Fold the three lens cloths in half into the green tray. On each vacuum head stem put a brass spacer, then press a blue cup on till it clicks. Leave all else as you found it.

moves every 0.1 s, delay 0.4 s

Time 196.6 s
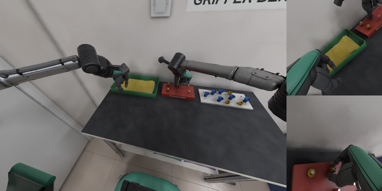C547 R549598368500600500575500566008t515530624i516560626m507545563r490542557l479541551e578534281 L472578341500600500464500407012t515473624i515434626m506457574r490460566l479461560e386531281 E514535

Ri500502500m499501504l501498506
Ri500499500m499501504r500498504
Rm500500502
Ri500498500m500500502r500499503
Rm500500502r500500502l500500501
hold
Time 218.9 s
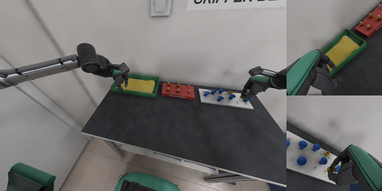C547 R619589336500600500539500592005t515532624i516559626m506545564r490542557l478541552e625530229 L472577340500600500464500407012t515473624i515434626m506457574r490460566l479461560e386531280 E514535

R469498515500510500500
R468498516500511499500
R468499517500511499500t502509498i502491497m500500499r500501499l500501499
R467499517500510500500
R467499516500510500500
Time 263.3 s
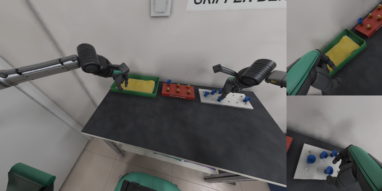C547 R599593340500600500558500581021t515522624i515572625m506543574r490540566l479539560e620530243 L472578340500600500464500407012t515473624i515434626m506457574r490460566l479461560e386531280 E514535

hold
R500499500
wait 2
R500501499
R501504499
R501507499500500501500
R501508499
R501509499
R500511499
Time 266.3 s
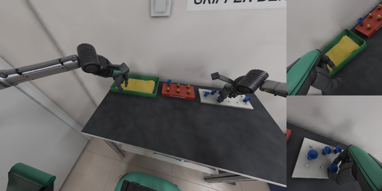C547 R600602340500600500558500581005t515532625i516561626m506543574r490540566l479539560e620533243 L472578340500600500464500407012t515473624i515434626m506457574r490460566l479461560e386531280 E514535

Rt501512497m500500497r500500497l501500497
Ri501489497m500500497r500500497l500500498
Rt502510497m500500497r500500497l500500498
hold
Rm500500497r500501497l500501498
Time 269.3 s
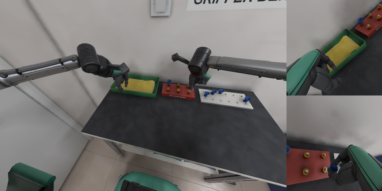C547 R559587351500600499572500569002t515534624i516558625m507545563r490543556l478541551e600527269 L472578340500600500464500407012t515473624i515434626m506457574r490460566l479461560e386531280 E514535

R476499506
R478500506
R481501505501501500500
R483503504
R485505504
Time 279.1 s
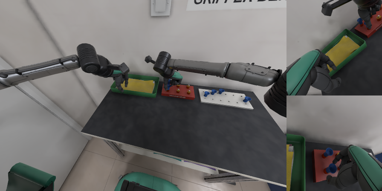C547 R532592359500600500575500566021t515522625i515572625m506544574r490540566l479539560e574531283 L472578340500600500464500407012t515473624i515434626m506457574r490460566l479461560e386531280 E514535

hold
L500500500
hold
R504499500500499500500
R511499499500498500500
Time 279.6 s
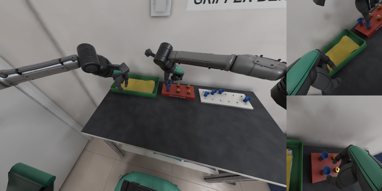C547 R532585359500600500575500566021t515522625i515572625m506544574r490540566l479539560e575527282 L472578340500600500464500407012t515473624i515434626m506457574r490460566l479461560e386531280 E514535

R517498498500497500500
R520498498500497500500
R522498498499497500500
R525498498499497500500
R529499497500496500500
R533499497500495500500
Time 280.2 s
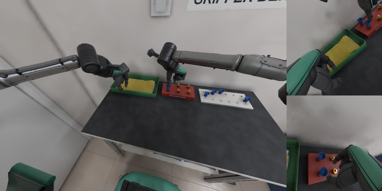C547 R535585359500600500574500567021t515522625i515572625m506544574r490540566l479539560e579527281 L472578340500600500464500407012t515473624i515434626m506457574r490460566l479461560e386531280 E514535

R537499496500495500500
R540499496500494500500
R543501496500493500500
R544501496500493500500
R544502496500493500500
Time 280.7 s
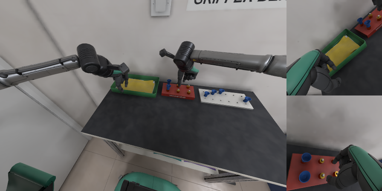C547 R550584357500600500569500573021t515522625i515572625m506544574r490540566l479539560e590526276 L472578340500600500464500407012t515473624i515434626m506457574r490460566l479461560e386531280 E514535

R543502496500494500500
R540504496500495500500
R536504497500496500500
R531504497500497500500
R526503498
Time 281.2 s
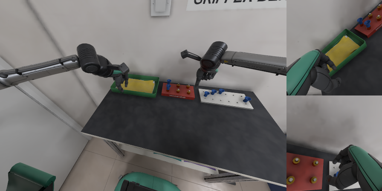C547 R570584356501600500560500580021t515522625i515572625m506544574r490540566l479539560e605526264 L472578340500600500464500407012t515473624i515434626m506457574r490460566l479461560e386531280 E514535

R521506498
R516510498500500500500
R513514498
R511515499
R508511499
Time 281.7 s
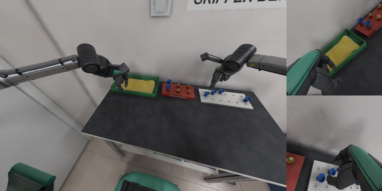C547 R590587355501600500554500584021t515522625i515572625m506544574r490540566l479539560e612528256 L472578341500600500464500407012t515473624i515434626m506457574r490460566l479461560e386531280 E514535

R504505499
hold
hold
hold
R500501499500501500500
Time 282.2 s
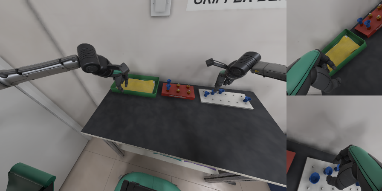C547 R597593354500600500554500584021t515522625i515572625m506544574r490540566l479539560e614530254 L472578340500600500464500407012t515473624i515434626m506457574r490460566l479461560e386531280 E514535

R500503499500503501500
R501505499500504501500
R501506499500504500500
R501508499
R500510499
R500511499
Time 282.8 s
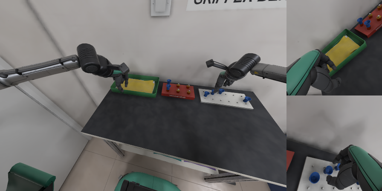C547 R597594354500600500556501583021t515522625i515572625m506544574r490540566l479539560e614531254 L472578341500600500464500407012t515473624i515434626m506457574r490460566l479461560e386531280 E514535

R500511500
R500509500
R500506500
R500503500
hold
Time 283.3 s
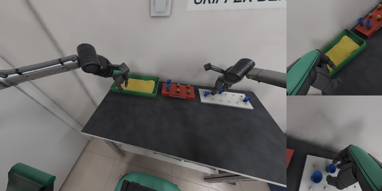C547 R598599353500600499558501581021t515522625i515572625m506544574r490540566l479539560e613533255 L472578340500600500464500407012t515473624i515434626m506457574r490460566l479461560e386531280 E514535

hold
Rt500503500i500498500
Rt500506500i500495500
hold
Rt500505500i500495500
Rt500505500i500495500
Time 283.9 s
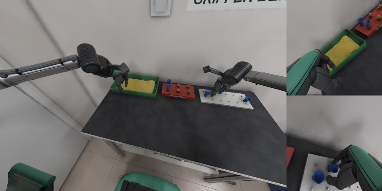C547 R598602354500600500558500581021t515522625i515572625m506544574r490540566l479539560e613534255 L472578341500600500464500407012t515473624i515434626m506457574r490460566l479461560e386531280 E514535

Rt500504500i500495500
Rt500504500i500495500
Rt500505500i500495500
Rt500505500i500495500
Rt500502499i500497499
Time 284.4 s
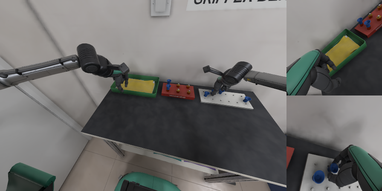C547 R598602354500600500558500581009t515530625i516565626m506544574r490540566l479539560e613534255 L472578341500600500464500407012t515473624i515434626m506457574r490460566l479461560e386531280 E514535

Rt500506498i501493498m500500499r500500499l500500499
Rt501510496i502489496m500500497r500500497l501500497
Rt501511496i502489496
Rt501512497i502488496m500500497r500500497l501501497
Rm500500497r500500497l501500497
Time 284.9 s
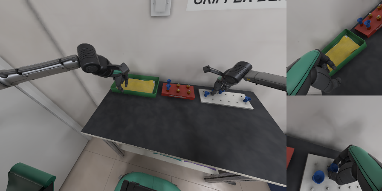C547 R598601354500600500558500581005t515533625i515561626m506544574r490540566l479539560e613534255 L472578341500600500464500407012t515473624i515434626m506457574r490460566l479461560e386531280 E514535

Rt501511497m500500497r500500497l500500498
Rm500500497r500500497l500500498
hold
Rm500500497r500501497l500501498
R499499499
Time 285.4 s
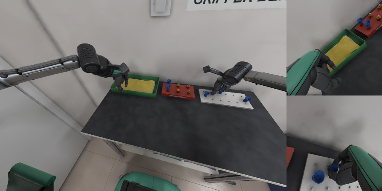C547 R598602354500600500558500581002t515535624i516559625m506544570r490540562l479540556e613534255 L472578341500600500464500407012t515473624i515434626m506457574r490460566l479461560e386531280 E514535

R499494499m500500497l500501498
R500487500m500500497r499501499
R501483500
R500483500
R498483501m500501499r500501499l500501499
R494483502500501500500
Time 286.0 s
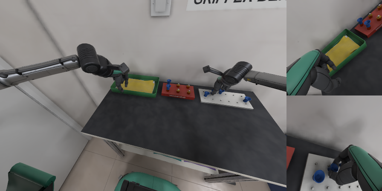C547 R598601353500600500558500581001t515535624i516559625m506544565r490541557l479541552e613533255 L472578340500600500464500407012t515473624i515434626m506457574r490460566l479461560e386531280 E514535

R486483504500502500500
R478485506500503500500
R473490508500504500500
R472494508500505500500e485493518
R471497509500505500500e483495519
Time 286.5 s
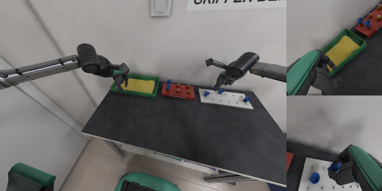C547 R597593354500600500558500581002t515535624i516559625m506545563r490542556l478542551e613531255 L472578341500600500464500407012t515473624i515434626m506457574r490460566l479461560e386531280 E514535

R469497509500506500500
R466499509500507500500
R465498510500507500500
R466499510500506500500
R468499510501506500500
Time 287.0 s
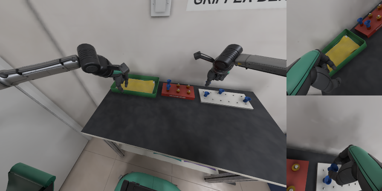C547 R584588358500600500564500576002t515535624i516559625m506545563r490542556l478542551e607528262 L472578341500600500464500407012t515473624i515434626m506457574r490460566l479461560e386531280 E514535

R471499508501504499500
R474499507500503499500
R477500507
R479501506
R482503505
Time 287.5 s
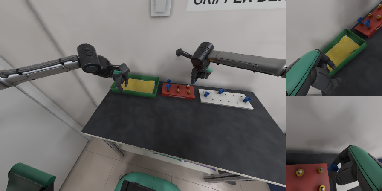C547 R566587363499600500573500568002t515535624i516559625m506545563r490542556l478542551e594528273 L472578341500600500464500407012t515473624i515434626m506457574r490460566l479461560e386531280 E514535

R485505504
R487506504
R488506503
R493504502
hold
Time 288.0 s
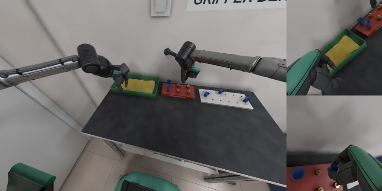C547 R554588366500600500575500566002t515535624i516559625m506545563r490542556l478542551e584529279 L472578341500600500464500407012t515473624i515434626m506457574r490460566l479461560e386531280 E514535

hold
hold
hold
hold
R499500500
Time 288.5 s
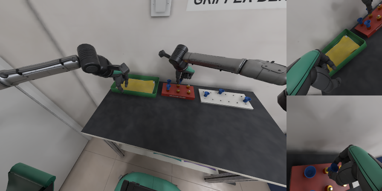C547 R549590367500600500575500566003t515534624i516560625m506545563r490542556l478542551e580531281 L472578341500600500464500407012t515473624i515434626m506457574r490460566l479461560e386531280 E514535

R499501501
R499502501
R500503500
R500503500
R500503500
R500503499
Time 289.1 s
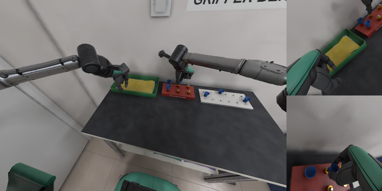C547 R549591368500600500575500566004t515534624i516560625m506545563r490542556l478542551e580531281 L472578341500600500464500407012t515473624i515434626m506457574r490460566l479461560e386531280 E514535

R500504499
R500504499
R500504500
R500503500
R500502500
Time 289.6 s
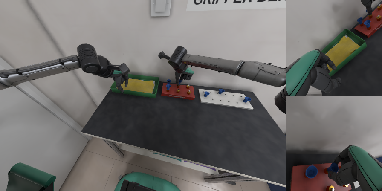C547 R549592368500600500575500566004t515534624i516560625m506545563r490542556l478542551e579532281 L472578341500600500464500407012t515473624i515434626m506457574r490460566l479461560e386531280 E514535

R500502500
hold
hold
hold
Rt503518493i503482493m500499501l500500501
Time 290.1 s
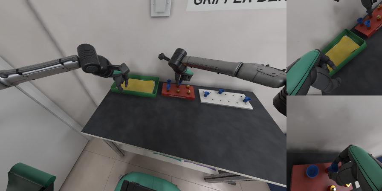C547 R549594368500600500575500566004t515534624i516560625m506545563r490542556l478542551e579532281 L472578341500600500464500407012t515473624i515434626m506457574r490460566l479461560e386531281 E514535

R500502500t504527489i504474488
Ri505473488
R500503500
Rt505527489m500501499r500501500
R500504499l501500500
hold
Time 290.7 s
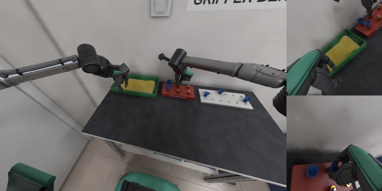C547 R549594368500600500575500566003t515535624i516560625m506545563r490542556l478542551e579533281 L472578341500600500464500407012t515473624i515434626m506457574r490460566l479461560e386531281 E514535

R500505500
R500506500
hold
R500507500
R500508500
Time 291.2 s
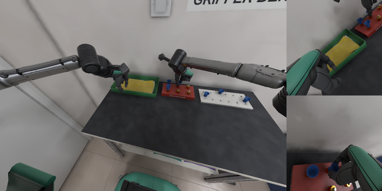C547 R549594368500600501575499566002t516535624i516559625m506545562r490543556l478542551e579533281 L472578341500600500464500407012t515473624i515434626m506457574r490460566l479461560e386531281 E514535

hold
R500509499
hold
R500510500
hold
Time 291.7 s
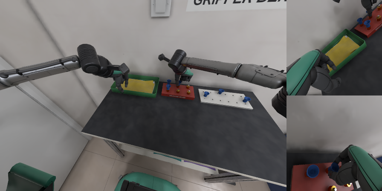C547 R549595368500600501575499566002t516535624i516559625m506545562r490543556l478542551e579533282 L472578341500600500464500407012t515473624i515434626m506457574r490460566l479461560e386531281 E514535

hold
hold
R500505500
R500503500
R500501500
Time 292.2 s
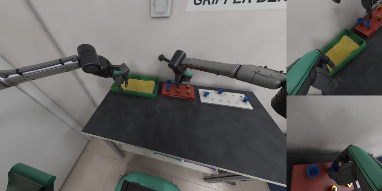C547 R549595368500600501575499566002t516535624i516559625m506545562r490543556l478542551e579533282 L472578341500600500464500407012t515473624i515434626m506457574r490460566l479461560e386531281 E514535

R500499500
R500498500
R499497500
hold
Rt502527488
hold
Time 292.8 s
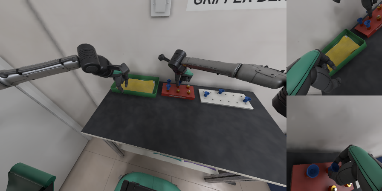C547 R549595368500600500575500566003t516535624i516559625m506545562r490543556l478542551e579533281 L472578341500600500464500407012t515473624i515434626m506457574r490460566l479461560e386531281 E514535

hold
R500499499
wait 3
Rt502517494i503483494
Rt500503499i500497499
Rt500499500i500501500
Rt500499500i500501500
Rt500498500i500501500
Rt500498500i500502500
R500500500t500492500i500507500m500499503r500499502l500499502
Rt500490500i500511500m500499504r500498504l500498503
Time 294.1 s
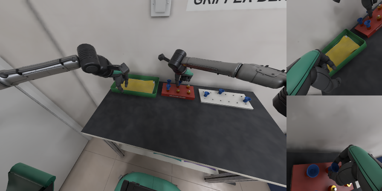C547 R549595368500600500575500566005t516533624i515561626m506545562r490543556l478542551e579533281 L472578341500600500464500407012t515473624i515434626m506457574r490460566l479461560e386531280 E514535

Ri500507500m500499508r500497504l501497504
Rm500499507r500499505l501499504
Rm500500506l500500503
Rm500500502r500501503l500500503
Rm500500502r500500502
Rm500500502r500500502l500500502
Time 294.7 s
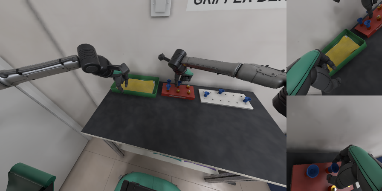C547 R549595368500600500575500566018t515524624i515571626m506544566r490541559l478540554e579533281 L472578341500600500464500407012t515473624i515434626m506457574r490460566l479461560e386531280 E514535

hold
Rr500499501
Rr500499501
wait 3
R500498500
R500496500
R500492500
R500488500
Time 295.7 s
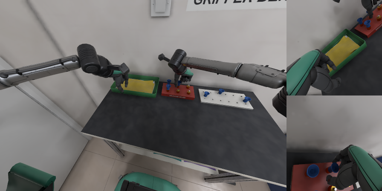C547 R549595368500600500575500566021t515522624i516572626m506544574r490540566l478539559e579533281 L472578341500600500464500407012t515473624i515434626m506457574r490460566l479461560e386531280 E514535

R500485500
R500483499
R501483499
R501489500
R500497500
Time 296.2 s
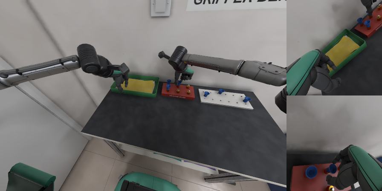C547 R549591368500600500575500566021t515522624i516572626m506544574r490540566l478539559e579531281 L472578341500600500464500407012t515473624i515434626m506457574r490460566l479461560e386531280 E514535

hold
hold
hold
R506499497500502500500
R512498494500504500500
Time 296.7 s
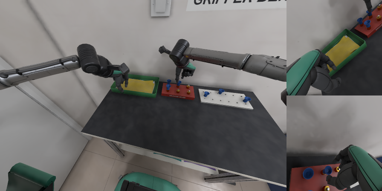C547 R549586368500600500575500566021t515522624i516572626m506544574r490540566l478539559e580528281 L472578341500600500464500407012t515473624i515434626m506457574r490460566l479461560e386531281 E514535

R517497492500504500500
R518497491500505501500
R522498489500506500500
R526499487500507500500
R530501485500509500500
R533502484500511500500
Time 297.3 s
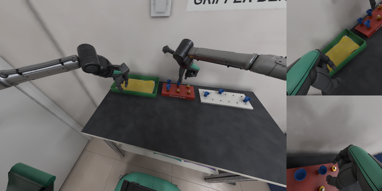C547 R554585365500600500578500563021t515522624i516572626m506544574r490540566l478539559e583528279 L472578341500600500464500407012t515473624i515434626m506457574r490460566l479461560e386531280 E514535

R534503484500511500500
R533504484499510500500
R530506485499507500500
R525507487500504500500
R520509490500502500500
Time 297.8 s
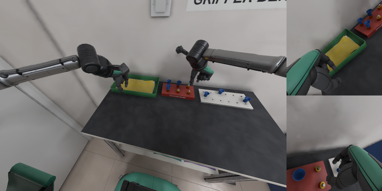C547 R569586358500600501587500549021t515522624i516572626m506544574r490540566l478539559e593527274 L472578341500600500464500407012t515473624i515434626m506457574r490460566l479461560e386531280 E514535

R516512493
R512513494
R508513496
R505508497
hold
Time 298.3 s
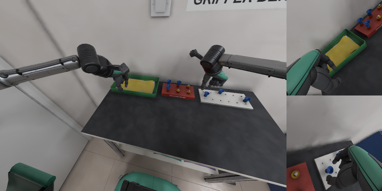C547 R583589352499600501591500541021t515522624i516572626m506544574r490540566l478539559e602529268 L472578341500600500464500407012t515473624i515434626m506457574r490460566l479461560e386531281 E514535

hold
hold
R500501500
R500504500
R500507500
R499508500
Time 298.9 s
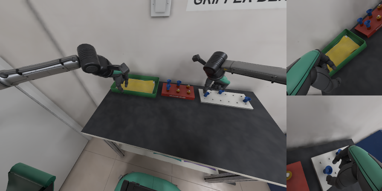C547 R586594350499600500591500541021t515522624i516572626m506544574r490540566l478539559e604530266 L472578341500600500464500407012t515473624i515434626m506457574r490460566l479461560e386531280 E514535

R500509499500500499500
R500510499
R500510500
R500508500
R500506500
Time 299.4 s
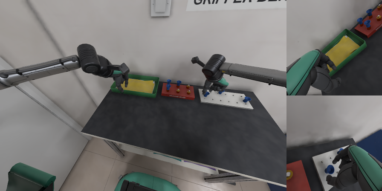C547 R586597350500600500591500541021t515522624i516572626m506544574r490540566l478539559e604532266 L472578341500600500464500407012t515473624i515434626m506457574r490460566l479461560e386531280 E514535

R500505499
hold
hold
hold
Rt500505500i500494500
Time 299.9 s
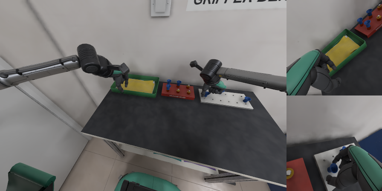C547 R586601350500600500591500541021t515522624i516572626m506544574r490540566l478539559e603533266 L472578341500600500464500407012t515473624i515434626m506457574r490460566l479461560e386531280 E514535

hold
Ri500494500
Rt500504500i500494500
Rt500504500i500494500
Rt499504500i500493500
Rt499504500i500493500
